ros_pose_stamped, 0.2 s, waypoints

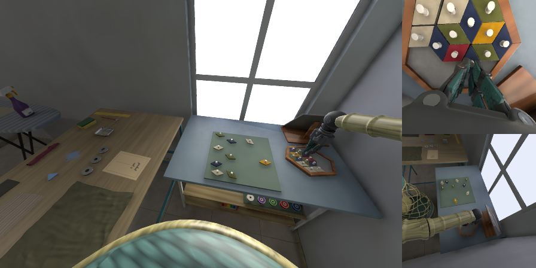R 911 -314 46, 0 0 -100, 77 64 1, 10. Camera 126 36 670, 67 33 -67, 45 -89 0
pose: {position: {x: 0.9113, y: -0.3137, z: 0.0458}, orientation: {x: 0.423, y: 0.906, z: 0.002, w: 0.001}}
gripper: {position: 0.0097}

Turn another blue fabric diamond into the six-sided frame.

pose: {position: {x: 0.9089, y: -0.3132, z: 0.0443}, orientation: {x: 0.423, y: 0.906, z: 0.003, w: 0.001}}
gripper: {position: 0.0000}
